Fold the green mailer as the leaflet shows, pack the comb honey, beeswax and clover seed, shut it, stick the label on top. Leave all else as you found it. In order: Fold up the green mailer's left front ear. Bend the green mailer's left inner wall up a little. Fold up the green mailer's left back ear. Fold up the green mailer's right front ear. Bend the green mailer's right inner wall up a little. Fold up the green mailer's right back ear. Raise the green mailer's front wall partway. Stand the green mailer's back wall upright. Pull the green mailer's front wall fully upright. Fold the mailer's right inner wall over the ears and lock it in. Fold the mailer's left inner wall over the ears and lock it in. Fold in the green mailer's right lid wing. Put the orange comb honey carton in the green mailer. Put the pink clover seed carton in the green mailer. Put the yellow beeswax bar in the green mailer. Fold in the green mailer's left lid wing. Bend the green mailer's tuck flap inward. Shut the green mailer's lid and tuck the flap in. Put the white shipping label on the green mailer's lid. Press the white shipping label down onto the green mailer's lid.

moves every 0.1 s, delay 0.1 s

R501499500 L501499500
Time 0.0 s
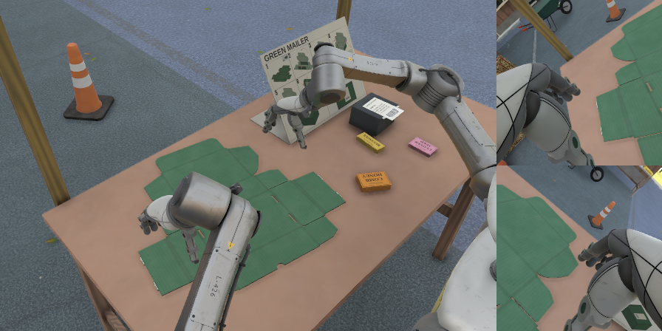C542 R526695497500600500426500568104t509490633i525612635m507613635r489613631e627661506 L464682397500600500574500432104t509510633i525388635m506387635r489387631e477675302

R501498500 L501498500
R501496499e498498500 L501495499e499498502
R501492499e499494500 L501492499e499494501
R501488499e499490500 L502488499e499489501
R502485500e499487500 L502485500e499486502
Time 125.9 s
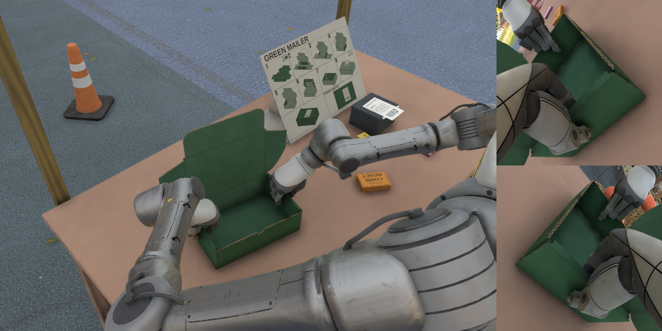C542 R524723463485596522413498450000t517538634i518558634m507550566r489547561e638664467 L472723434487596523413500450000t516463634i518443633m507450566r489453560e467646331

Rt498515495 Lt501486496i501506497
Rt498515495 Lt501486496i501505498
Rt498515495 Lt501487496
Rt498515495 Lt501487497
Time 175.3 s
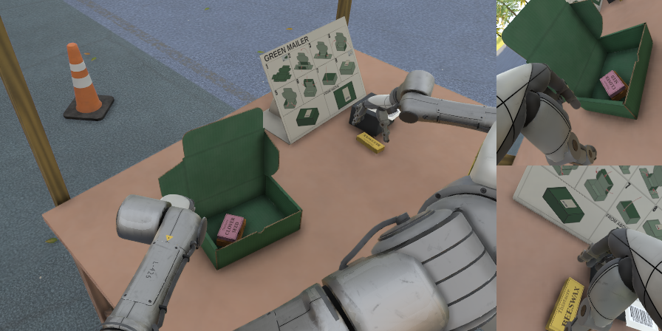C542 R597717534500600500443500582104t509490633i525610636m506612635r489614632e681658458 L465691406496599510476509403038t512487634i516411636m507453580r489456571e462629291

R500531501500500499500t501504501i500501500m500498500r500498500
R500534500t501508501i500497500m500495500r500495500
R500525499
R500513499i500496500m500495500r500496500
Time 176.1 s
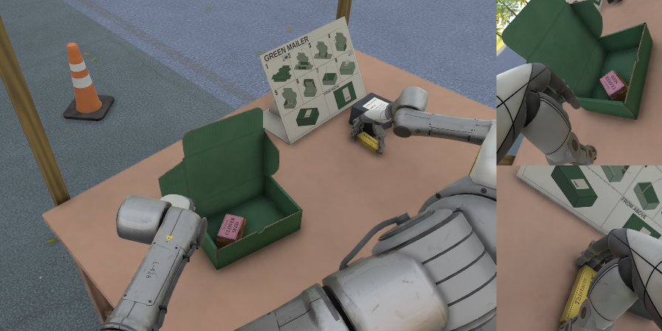C542 R597730534501600499443501582088t510500634i525603636m506605635r489605632e676664455 L465691406496599510476509403038t512487634i516411636m507453580r489456571e462629291

Ri500496500m500501500r500496500
Rm500501500r500501500
Ri500496500
Ri500496500
hold
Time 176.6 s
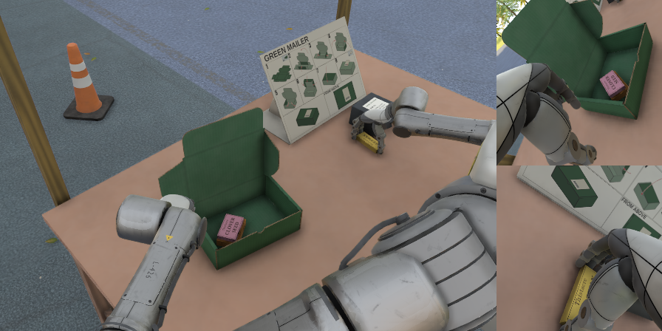C542 R597730534501600500443501582088t510498634i525598636m506605635r489604632e676664455 L465691406496599510476509403038t512487634i516411636m507453580r489456571e462629291

Ri500496500
Ri500496500
Ri500496500
Ri500496500
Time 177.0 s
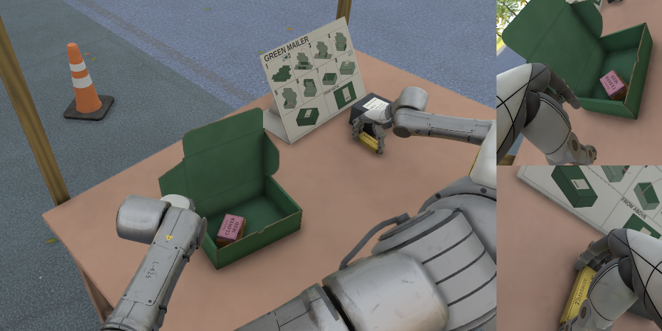C542 R597730534501600500443501582085t510498634i525593636m506605635r489605632e676664455 L465691406496599510476509403038t512487634i516411636m507453580r489456571e462629291

Ri500496500
Ri500496500
Ri500495500
Ri500495500
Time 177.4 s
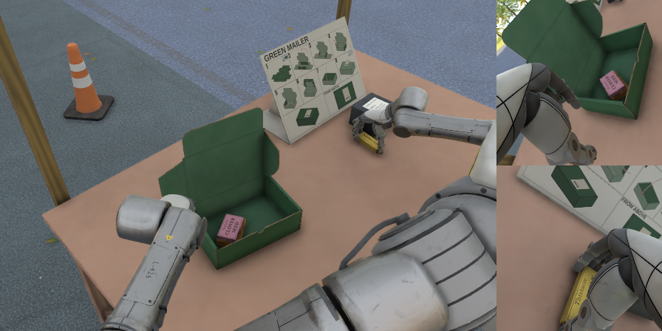C542 R597730534501600500443501582082t510498634i525588636m506605635r489605632e676664455 L465691406496599510476509403038t512487634i516411636m507453580r489456571e462629291

Ri500495500
Ri500495500
Ri500494500
Ri500494500
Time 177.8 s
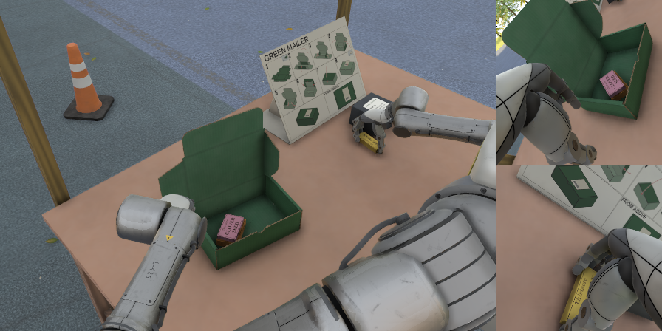C542 R597730534501600500443501582079t510498634i525581636m506605635r489605632e676664455 L465691406496599510476509403038t512487634i516411636m507453580r489456571e462629291

Ri500494500
Ri500494500
Ri500494500
Ri500494500
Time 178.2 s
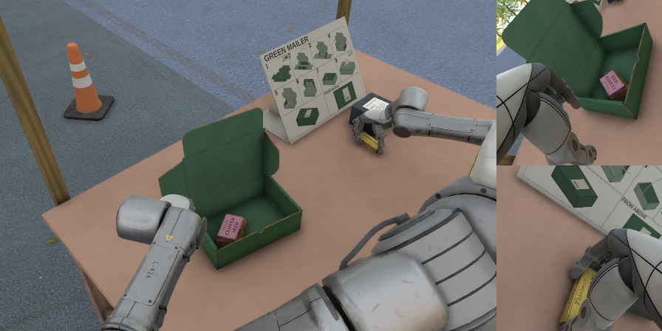C542 R597730534501600500443501582075t510498634i525574636m506605635r489605632e676664455 L465691406496599510476509403038t512487634i516411636m507453580r489456571e462629291

Ri500494500
Ri500494500
Ri500493500
Ri500493500
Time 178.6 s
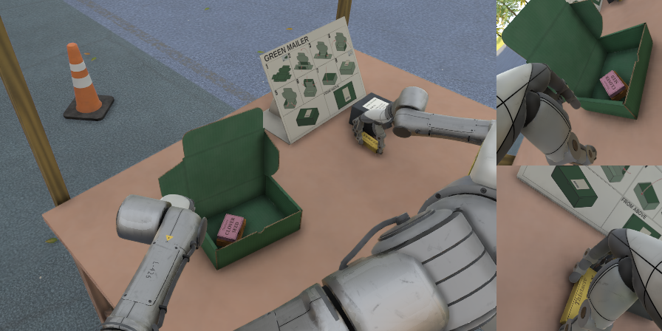C542 R597730534501600500443501582071t510498634i525566636m506605635r489605632e676664455 L465691406496599510476509403038t512487634i516411636m507453580r489456571e462629291

Ri500493499
Ri500493499
Rr500501500
Rt500505500i500498499m500498500
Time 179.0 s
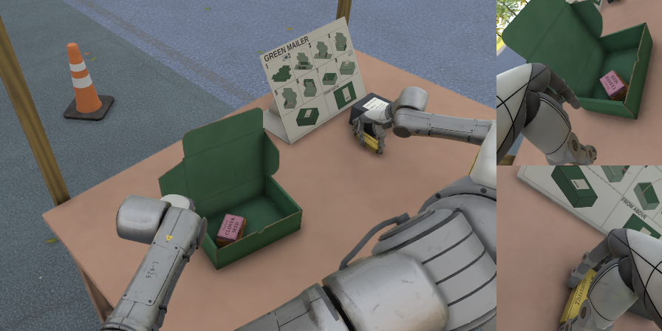C542 R597730534501600500443501582067t510498634i525558635m506605635r489605632e676664455 L465691406496599510476509403038t512487634i516411636m507453580r489456571e462629291

Rt500510501i499497498m500496500r500499500
Rt500513501i499496498r500499500
Rt500511501i499497499m500495500
Rt500510500m500493500r500498500
Rt499509500
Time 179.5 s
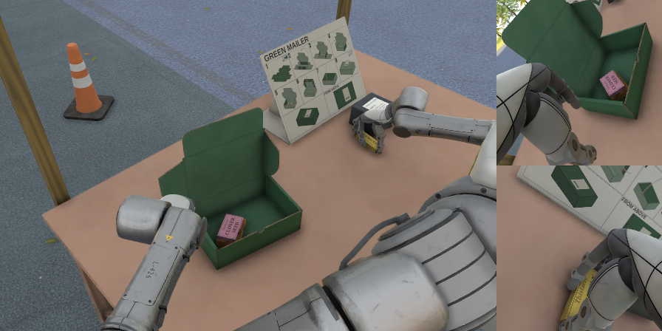C542 R597730534501600499443501582061t511502634i524554634m506606635r488606631e676664455 L465691406496599510476509403038t512487634i516411636m507453580r489456571e462629291

Rt499509500
Rt499509501
Rt499510500i500498500m500492500
R500496499t499511500
R500480499t499511500
R501463499t499511500e512484509
R501453499t499510501e514479512
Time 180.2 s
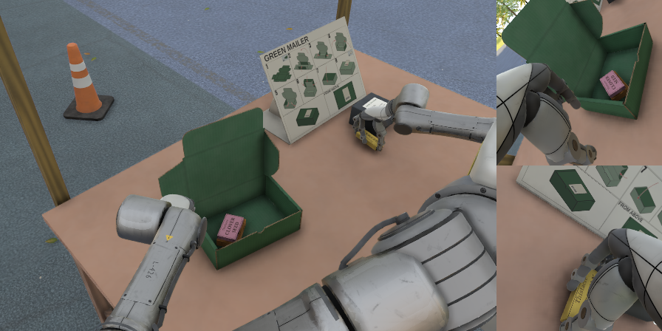C542 R597725534501600500443500582061t511502634i524553634m506605635r488605631e677663456 L465691406496599510476509403038t512487634i516411636m507453580r489456571e462629291

R500453498500500501500t498510501r500497500e512480512
R498455495t498510501e510482510
R495460490500499500500t498511500i500501500e508485508
R490470480500497500500t498511500e504491505
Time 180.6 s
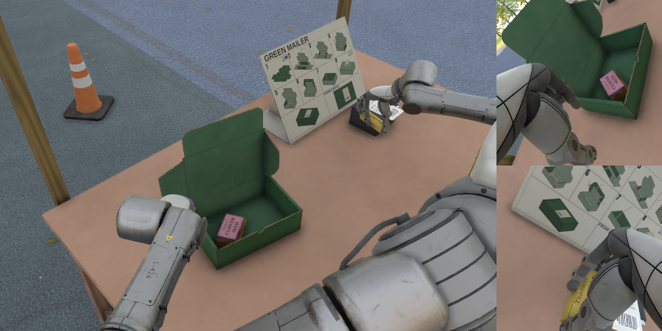C542 R597707533500600500443499582061t511502634i524553634m506605635r488605631e683655460 L465691406496599510476509403038t512487634i516411636m507453580r489456571e462629291

R484481471500496500500t498511500
R479490461500494500500t498511500i500499500
R475496454500493500500t498510500
R473499450499493500500t497510500
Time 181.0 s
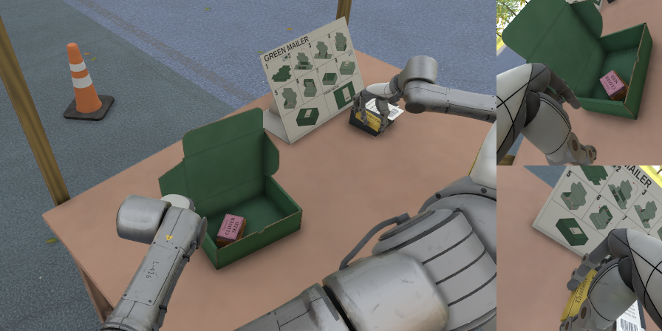C542 R589700520500600501437499578061t511502634i524553634m506605635r488605631e684654460 L465691406496599510476509403038t512487634i516411636m507453580r489456571e462629291

R473499450499493500500t497511500
R473498451500493500500t497511500
R473499451500492500500t497511500
R473499451499492500500t497511500
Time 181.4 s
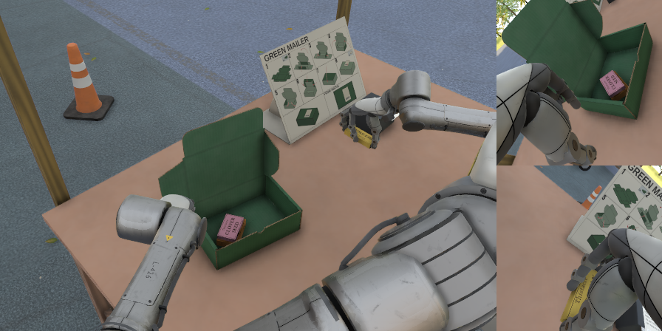C542 R578699500500600501430499571061t511502634i524553634m506605635r488605631e681660456 L465691406496599510476509403038t512487634i516411636m507453580r489456571e462629291

R473499450499493500500t497511500m501493500
R473499451499493500500t497511500
R473499451500493500500t496511500
R474499451500493500500t496511500e475515495
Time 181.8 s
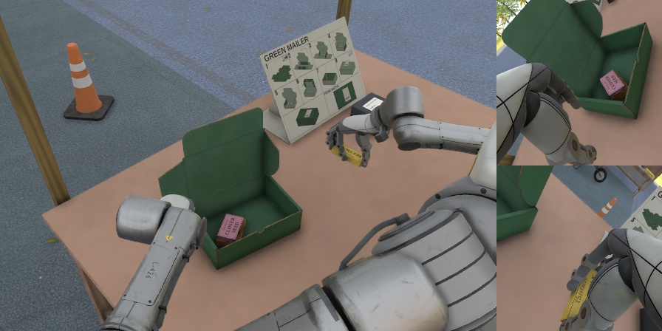C542 R566699480500600501423500564061t511502634i524553634m507605635r488605631e673667453 L465691406496599510476509403038t512487634i516411636m507453580r489456571e462629291

R473498451500492500500t496511500
R472498453499492500500t496511500
R470499455499493500500t496511500
R466499459499493500500t496511500r501497501
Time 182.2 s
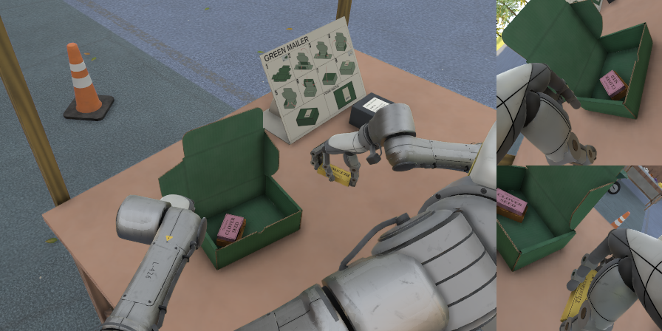C542 R555699460500600501417500555061t511502634i524553634m507605635r488605631e662674450 L465691406496599510476509403038t512487634i516411636m507453580r489456571e462629291

R463499462500493500500t496511500
R459499465500492501500t496511500
R456500469499492501500t495511500r500498500
R454500473499493500500t495511500i500501500e451502500
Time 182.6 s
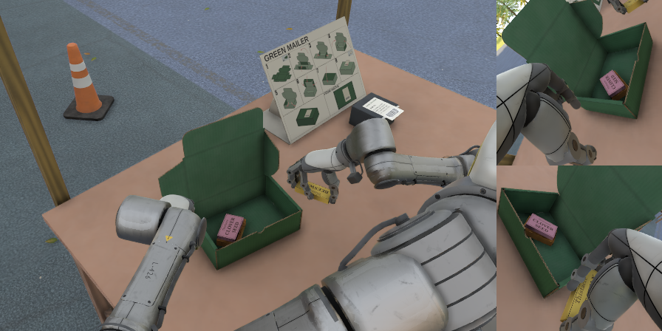C542 R538699444500600501411499546061t511502634i524553634m507605635r489605632e645680447 L465692406496599510476509403038t512487634i516411636m507453580r489456571e462629291

R453500478500493500500t495511500
R451500485500493501500t495510500
R450501492499493501500t495510500
R449502500499493501500t495510500
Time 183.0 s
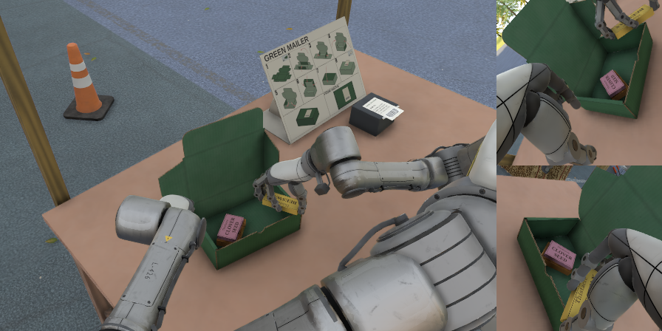C542 R518700436500600501407500537061t511502634i524553634m507605635r489605631e624680446 L465692406496599510476509403038t512487634i516411636m507453580r489456571e462629291

R448503506500493501500t495510500
R448504510500493501500t495510500
R451504510500493501500t495510500
R469502507t495510500
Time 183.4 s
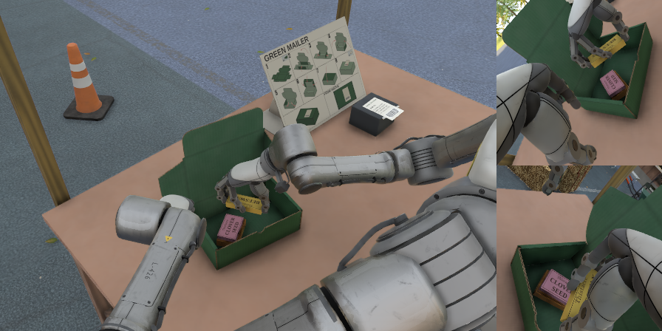C542 R496702438501600500404501527061t511502634i524553634m507605635r489605631e606674448 L465692406496599510476509403038t512487634i516411636m507453580r489456571e462629291

R489500504500499502500t495510500
Rt495510500
Rt495510500
Rt494510500
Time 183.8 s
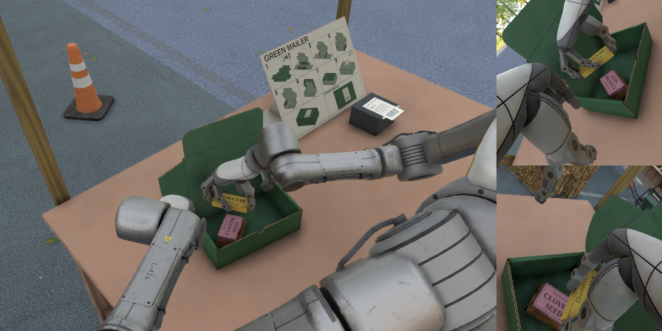C542 R490702439500600500403500525061t511502634i524553634m507605635r489605631e599671448 L465691406496599510476509403038t512487634i516411636m507453580r489456571e462629291

Rt494510500
Rt494510500
R502500501t494510500
Rt494511500i500499500m500492500
